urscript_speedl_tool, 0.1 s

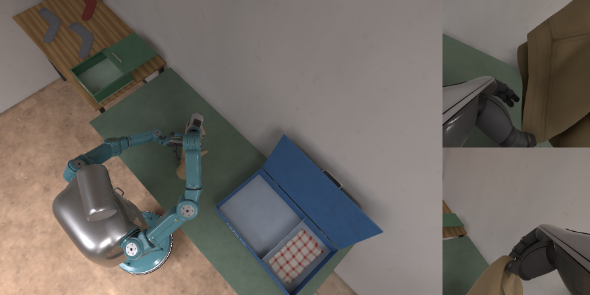R -79 1204 653, -19 92 34, 37 -25 89, 0, tips 17 40 124, 21 58 124, 5 51 127. L -155 1724 700, 44 18 -88, -87 -19 -47, 66, tips 15 -6 124, 22 -87 126, 4 -87 126. Base. Camera 1827, 4 91 41, 100 -4 0

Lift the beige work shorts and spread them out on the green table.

speedl(in_tool([0.000, 0.000, 0.000, 0.00, 0.00, 0.00]), a=5) # right
rq_move(254) # right
set_thumb([0.000, 0.000, 0.000]) # right
set_index([0.000, 0.000, 0.000]) # right
set_middle([0.000, 0.000, 0.000]) # right
speedl(in_tool([0.001, 0.016, 0.074, -0.13, 0.14, -0.17]), a=5) # left
rq_move(79) # left
set_thumb([0.000, 0.000, 0.000]) # left
set_index([0.000, 0.000, 0.000]) # left
set_middle([0.000, 0.000, 0.000]) # left
set_base([0.000, 0.000, 0.00])
